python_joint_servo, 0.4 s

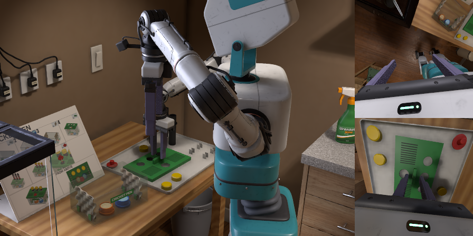R joints 69 81 -95 105 -100 66 -30, 369 -440 56, 0 0 -100, 83 -56 0, 38. L joints 156 48 -110 109 140 -106 60, 300 220 500, 0 0 -100, 0 -100 0, 128. Torso joints 401. Base. Camera 135 1491 1063, 8 -91 -40, -100 -9 2
right.servo_j([1.209, 1.405, -1.660, 1.824, -1.753, 1.158, -0.517])
right.gripper.move(0.038)
left.servo_j([2.719, 0.844, -1.926, 1.907, 2.439, -1.841, 1.047])
left.gripper.move(0.128)
torso.move(0.401)
base.move(0.000, 0.000, 0.000)

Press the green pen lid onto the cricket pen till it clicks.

right.servo_j([1.192, 1.372, -1.708, 1.782, -1.770, 1.091, -0.513])
left.servo_j([2.718, 0.845, -1.926, 1.908, 2.439, -1.841, 1.048])
